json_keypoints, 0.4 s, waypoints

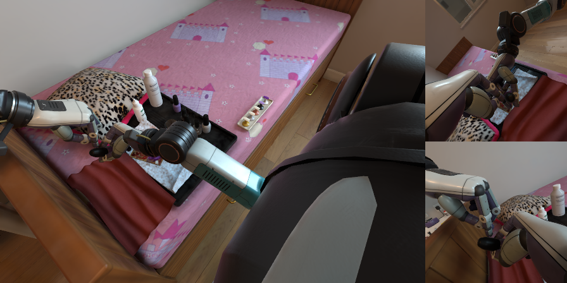R 508 -106 190, 42 79 -46, 89 -46 1, 0, tips 7 34 122, 18 48 119, 7 32 69, -8 29 64, -17 31 57. L 516 -108 229, 3 -2 -100, 26 97 -1, 0, tips 16 -55 115, 26 -51 120, 4 -47 116, -8 -30 70, -18 -31 62. Camera 117 -58 615, 36 -47 -81, -79 -61 0
{"right": {"points": [458.3, -200.4, 244.6, 499.4, -101.3, 189.8, 517.1, -110.6, 189.9], "thumb": [6.7, 34.4, 121.7], "index": [18.2, 48.4, 118.7], "middle": [7.1, 32.3, 69.3], "ring": [-7.7, 29.2, 63.9], "little": [-17.0, 30.6, 56.5]}, "left": {"points": [512.2, -105.9, 348.9, 519.0, -98.8, 228.9, 513.8, -118.2, 229.1], "thumb": [15.8, -55.0, 114.6], "index": [26.3, -51.1, 120.0], "middle": [4.4, -46.6, 116.4], "ring": [-8.0, -29.5, 69.8], "little": [-17.5, -31.2, 62.3]}}

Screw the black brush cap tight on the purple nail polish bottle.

{"right": {"points": [459.5, -200.0, 247.0, 500.4, -101.8, 190.7, 518.1, -111.1, 190.7], "thumb": [20.8, 78.2, 97.9], "index": [24.5, 19.8, 100.3], "middle": [7.1, 32.3, 69.5], "ring": [-8.2, 28.9, 63.5], "little": [-16.6, 30.9, 58.0]}, "left": {"points": [511.3, -105.7, 347.8, 517.9, -98.0, 227.8, 512.5, -118.0, 228.0], "thumb": [12.2, -40.3, 120.1], "index": [29.3, -55.9, 121.0], "middle": [2.4, -55.3, 120.1], "ring": [-8.7, -29.4, 68.4], "little": [-16.5, -31.1, 62.8]}}
